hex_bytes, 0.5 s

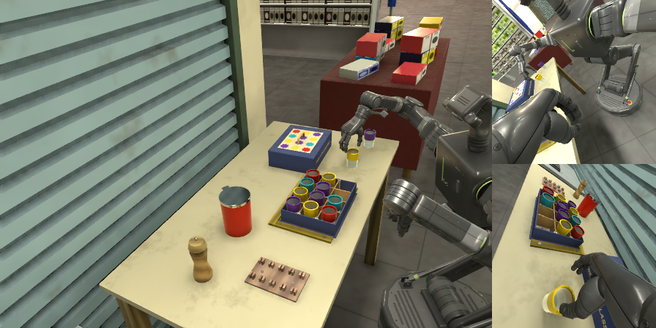R 421 851 1477, -1 100 0, -87 0 -48, 68, tips 15 5 124, 24 88 125, 6 88 125, -10 40 66, -22 39 60. L 408 778 829, 0 100 0, -46 0 -89, 10, tips 14 -35 124, 24 -59 125, 6 -59 125, -10 -40 66, -22 -39 60. Base. Camera 970, -4 52 85, 100 8 0

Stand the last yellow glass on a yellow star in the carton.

7B47528687F78067C147C8008008008008008008008008008008008008008008008017FF7FF800800800E5E800800800800800800800800800800800800800800800800800800
